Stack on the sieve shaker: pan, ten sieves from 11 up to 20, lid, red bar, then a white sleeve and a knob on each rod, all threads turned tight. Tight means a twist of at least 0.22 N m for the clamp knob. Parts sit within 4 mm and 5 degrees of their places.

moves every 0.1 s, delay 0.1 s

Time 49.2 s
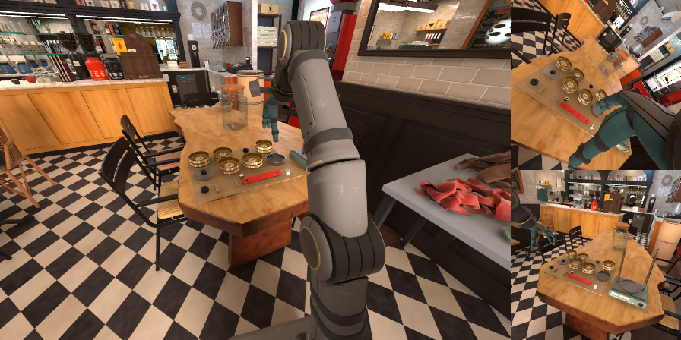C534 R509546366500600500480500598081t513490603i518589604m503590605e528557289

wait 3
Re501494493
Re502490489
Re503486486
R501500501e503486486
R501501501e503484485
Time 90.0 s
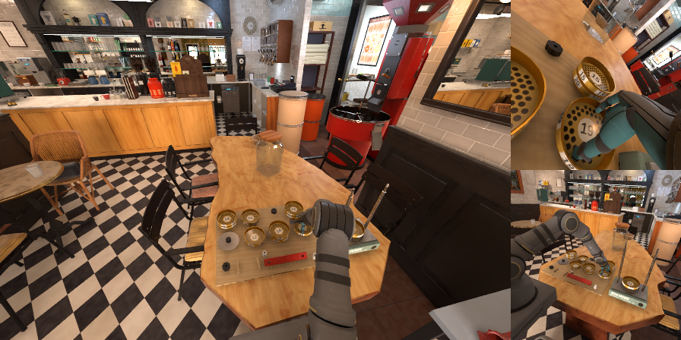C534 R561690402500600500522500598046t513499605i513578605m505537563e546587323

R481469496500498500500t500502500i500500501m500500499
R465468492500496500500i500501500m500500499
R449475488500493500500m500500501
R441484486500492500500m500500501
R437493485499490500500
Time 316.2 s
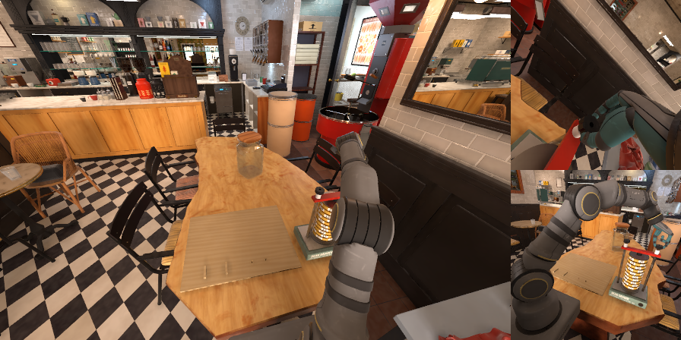C534 R599608387501600503599499515016t513519604i513557606m505537553e547566305

Rt500499500i500501500
Ri500501500
Rt500498500i500502500
Rt500498500i500502500
Rt500496500i500506500m500500502
Rt500497500i500504500m500500505
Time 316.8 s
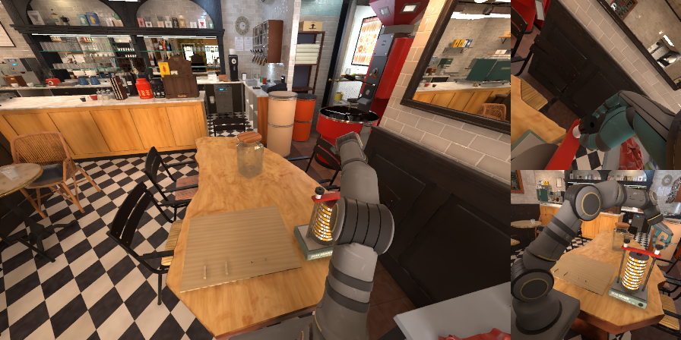C534 R599608387500600503599499514021t513515604i513561606m505537553e547567305

Rt500499500m500498506
Rm500499506
Rm500500505
R499500501498500500500
R498500501497495500500
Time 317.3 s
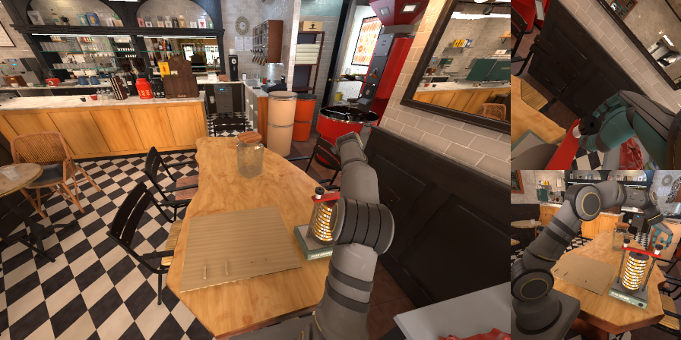C534 R599608387500600503599499514023t513514604i513564606m505537561e547567305

R499501502497479500500m500500501
R499501501498460500500
R500500499500447500500
R500499499500442500500
R500499500501441500500
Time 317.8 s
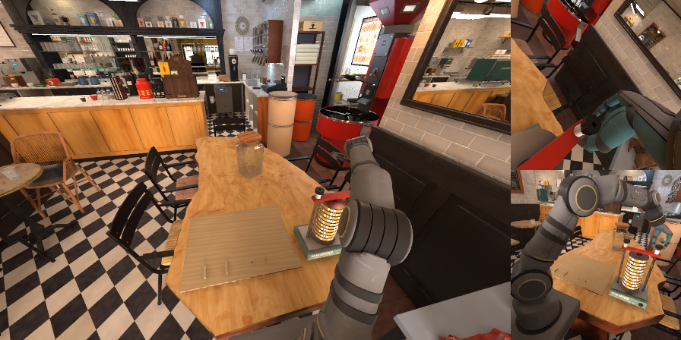C534 R598609387500600500578500563023t513514604i513564606m505537562e549562296

R501499501500440500500
R501499501501440500500
R501499501501440501500e543519498
R500499501501440501500
R499499500501445501500
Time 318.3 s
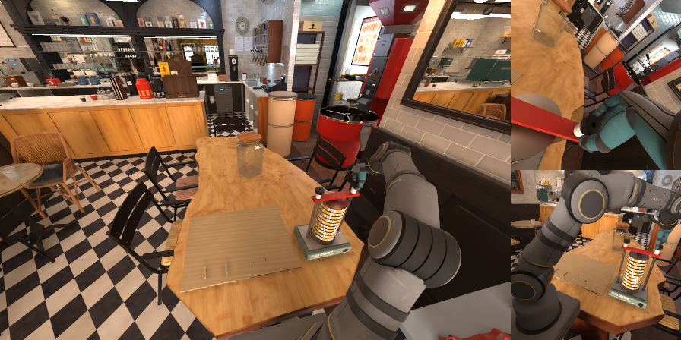C534 R598608387501600499510500600023t513514604i513564606m505537562e559564292

R494499497501462501500
R489500494
R491500490500494501500
R498500488
R507500496
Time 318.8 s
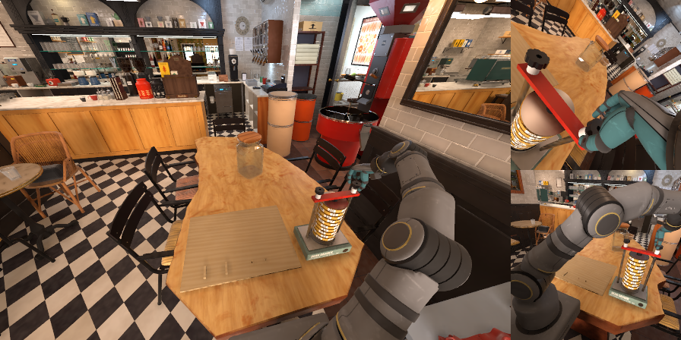C534 R596608384500600501468499595023t513514604i513564606m505537562e568570293

R513500504
R518500507
R520500506i499498499
R512500513
R501500519i499496499
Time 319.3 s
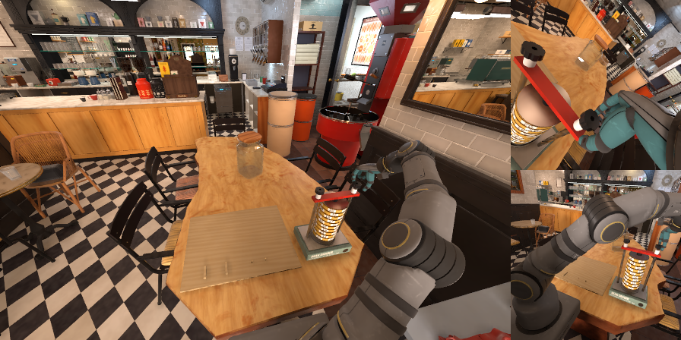C534 R602608386500600501468499595024t513514604i513566605m505537562e571576298

R489500514
R484500502
R481500495i500500501
R480500494
R488500488t504503500
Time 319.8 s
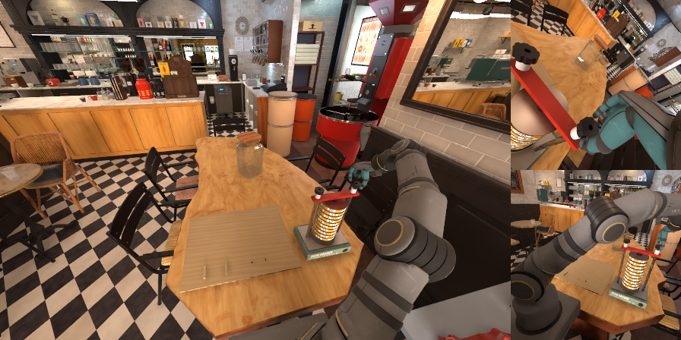C534 R596608388500600501468499595026t510511604i512564606m505537562e569573298

R499500482
R510499487
R515499498t500501500i500500499
R518500505
R520500506i500498499
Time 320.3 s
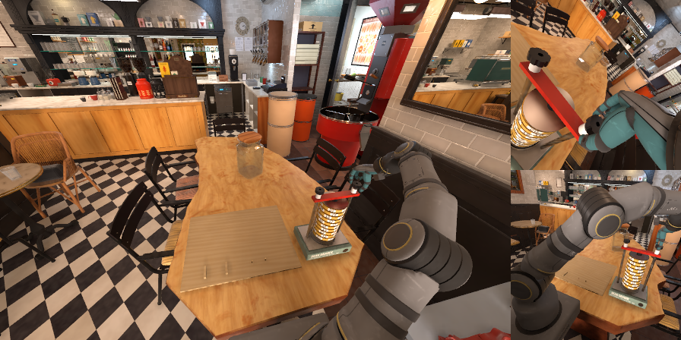C534 R599608385500600501468499595024t513515604i513566605m505537562e570572295

R512500513
R500500519i500496500
R489500514
R484500502i500499500
R481499495
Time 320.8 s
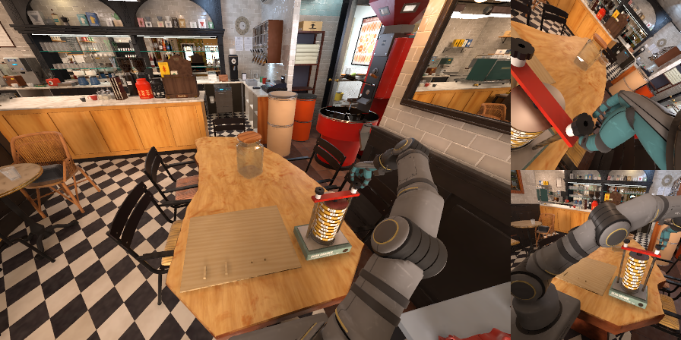C534 R599608389500600500468500595024t510513604i513563605m505537562e570576300

R480499495i500501500
R488500488
R499500482t504504500
R509500487
R515499499t501501500
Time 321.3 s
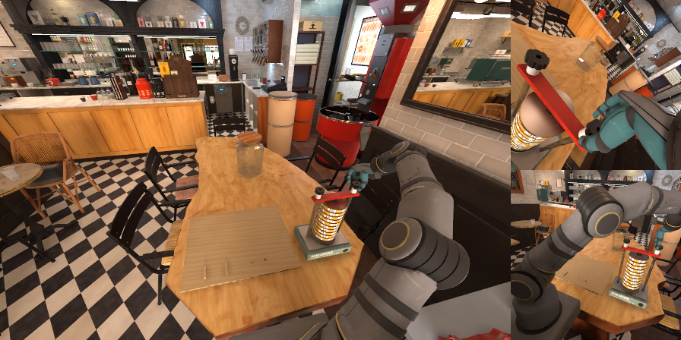C534 R596608384500600501468499595023t513515604i513565605m505537562e568570293

R518500505
R520500506t499499500i499498500
R512501512
R500501519i499496500
R489500514
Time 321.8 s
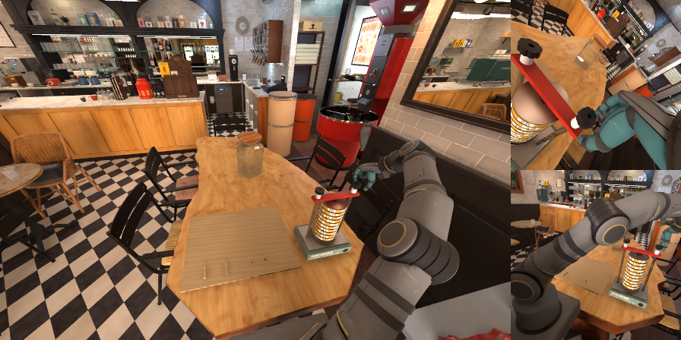C534 R602608387500600501468499595024t513515604i512565605m505537562e571575298

R484500502i500499500
R481499495t500501500
R480499494i501501500
R488499488t503503500i500501500e496485481
R499500482t504504500
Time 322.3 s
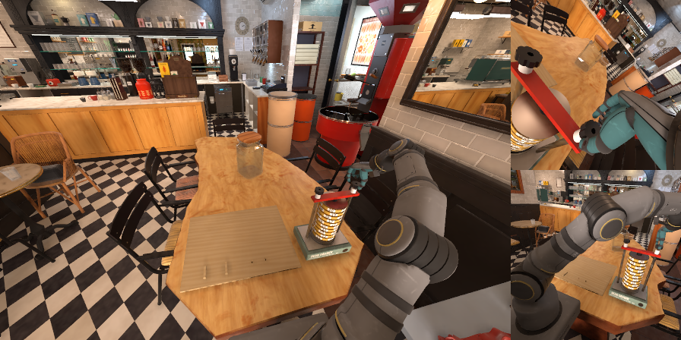C534 R595608387500600501468499595026t511512605i513564605m505537562e568572296

R510500487t503504500
R515499499t501501500
R518500506
R520500506t499499500i500498500
R512500512
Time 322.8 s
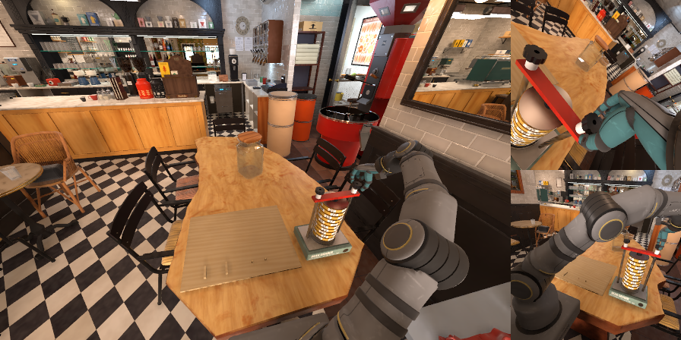C534 R601608385499600501468499595024t513515604i513567606m505537562e571574296

R500500519i500496499
R489500514
R484500503i500499500
R481500495i500501500
R480500494t503502500
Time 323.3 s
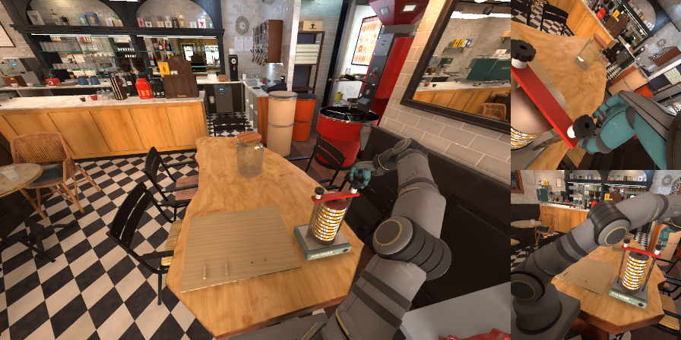C534 R598608389500600500468500595025t510512604i513563605m505537562e570575299

R487500488
R498499482t505504500
R510499487t503504500
R515499499t501501500
R519501505t499500500
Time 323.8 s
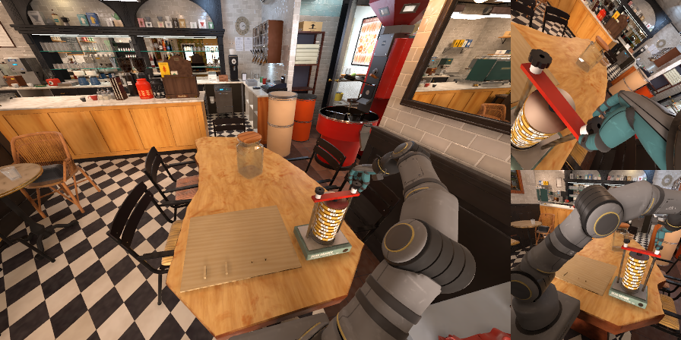C534 R597608384500600501468499595023t514515605i513565605m505537562e569571294

R520501506
R512500512i499498500
R501500519i499496500
R489500514
R484500503i500499500
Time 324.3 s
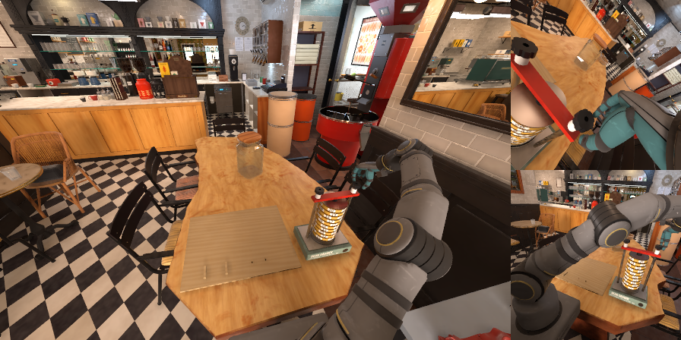C534 R600608390499600500468500595023t513514605i512564605m505537562e571578301

R481499495
R480499494i500501500
R487500488t504502500
R498500482t504504500
R510500487t503504500
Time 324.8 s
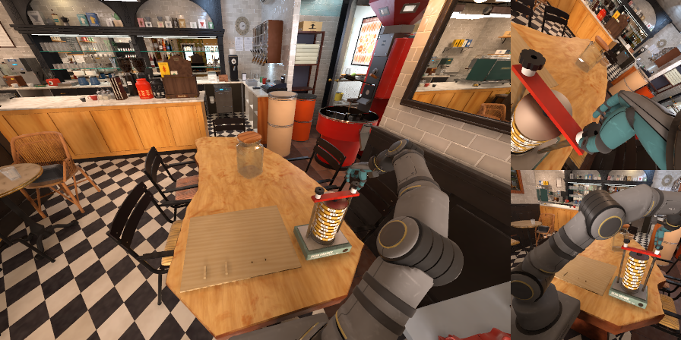C534 R595608385500600501468499595024t513514604i512564605m505537562e568570294

R514499499t500501500
R511500506
Ri500498500
hold
hold
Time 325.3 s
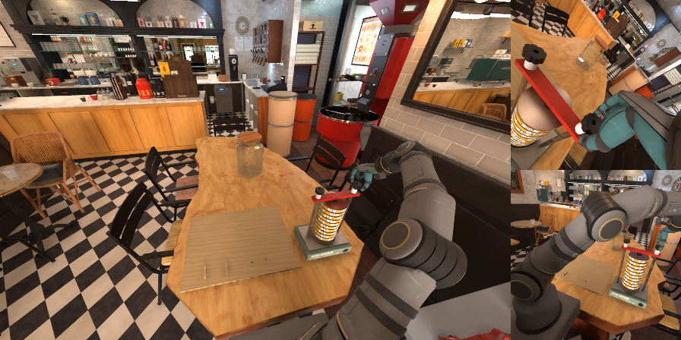C534 R599608385500600501468499595024t513515604i513566605m505537562e570573295

hold
R502500500i500496500
R508500499i499496500
R513500501
R510500510i499495500
R501500519
